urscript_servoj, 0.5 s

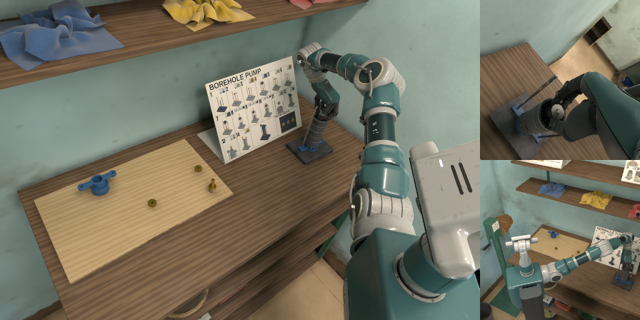R joints 1 112 -51 53 -60 101 -32, 126 -730 187, 0 0 -100, -92 39 0, 19, tips 13 30 123, 24 64 125, 6 64 124, -10 40 61, -21 40 56. Torso joints 768. Base. Camera 340 259 886, 4 -69 -72, -98 -18 12
servoj([0.0136, 1.9553, -0.8852, 0.9307, -1.0462, 1.7580, -0.5623])
rq_move(206)
set_thumb([0.013, 0.030, 0.123])
set_index([0.024, 0.064, 0.125])
set_middle([0.006, 0.064, 0.124])
set_ring([-0.010, 0.040, 0.061])
set_little([-0.021, 0.040, 0.056])
set_torso([0.768])
set_base([0.000, 0.000, 0.0000])

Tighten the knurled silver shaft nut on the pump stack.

servoj([0.0745, 2.0394, -0.9684, 1.1155, -1.1206, 1.6078, -0.7005])
rq_move(200)
set_thumb([0.013, 0.029, 0.123])
set_index([0.024, 0.065, 0.125])
set_middle([0.006, 0.065, 0.124])
set_ring([-0.010, 0.040, 0.063])
set_base([0.000, 0.000, -0.0002])
